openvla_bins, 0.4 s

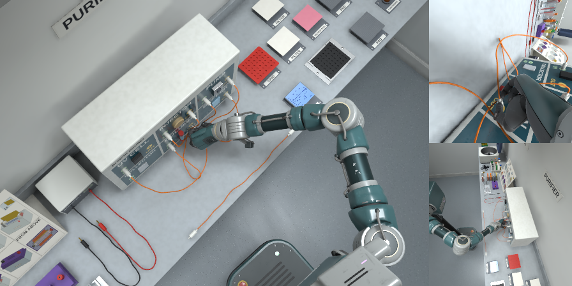R -65 -44 1486, -41 -43 80, -65 76 7, 3, tips 17 33 107, 18 57 109, 6 46 62, -11 43 55, -22 42 50. Base. Camera 1483, 1 -28 -96

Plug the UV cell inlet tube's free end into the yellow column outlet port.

125 124 129 126 129 126 0 127 127 129 128 128 128 128 128 128 128 128 128 128 128 128 128 128 128
